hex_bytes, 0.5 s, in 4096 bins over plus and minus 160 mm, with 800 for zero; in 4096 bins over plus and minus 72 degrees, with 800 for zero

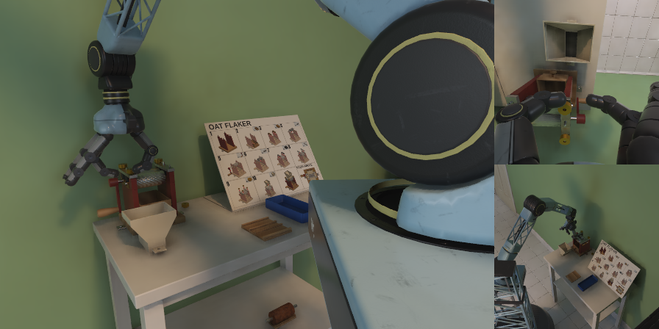R -315 188 785, 0 100 0, -82 0 -57, 32, tips 0 -29 158, 30 125 157, 0 26 160, -30 124 157. Base. Camera 1155, -1 22 98, 100 4 0

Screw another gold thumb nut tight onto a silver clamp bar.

6F473F8117FD7FE628CD58007EF804800800800800800800800800800800800800
